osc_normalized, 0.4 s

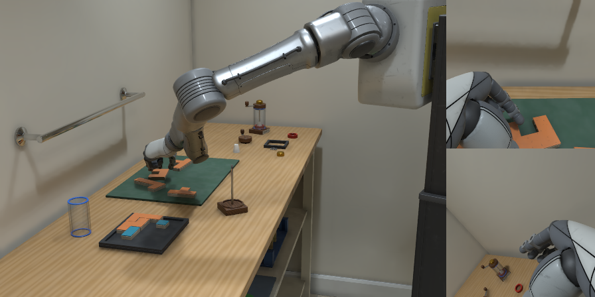R 293 -484 403, 70 54 -47, 57 -82 -10, 104, tips 9 -10 133, 25 112 135, 7 113 135, -11 113 131. L 724 219 51, 30 -52 -80, -84 -54 3, 23, tips 14 -24 134, 16 -77 136, 7 -47 80, -11 -43 72. Base. Camera -469 1495 600, 57 -77 -27, -81 -59 -1

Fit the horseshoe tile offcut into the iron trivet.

[0.002, -0.002, -0.001, 0.000, 0.000, 0.000, -1.00, 0.000, 0.000, 0.000, 0.000, 0.000, 0.000, 0.000, 0.000, 0.000, 0.000, 0.000, 0.000, 0.050, -0.081, -0.127, 0.000, 0.000, 0.000, 0.61, -0.002, -0.012, 0.000, 0.001, 0.019, 0.000, 0.000, 0.000, 0.000, 0.000, 0.000, 0.000, 0.000, 0.000, 0.000]
